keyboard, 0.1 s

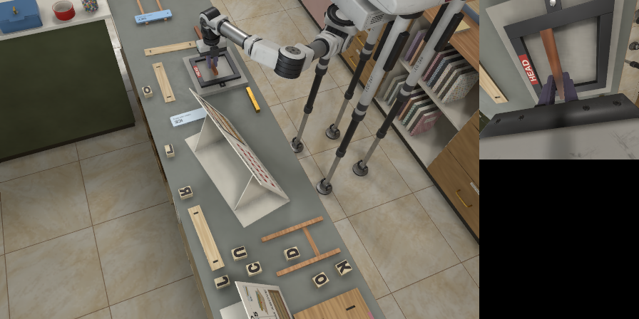R -67 1142 1186, 1 100 -2, 93 0 38, 16. Base. Camera 1212, 3 84 53, 100 -4 0

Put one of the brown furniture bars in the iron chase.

> f2 x6
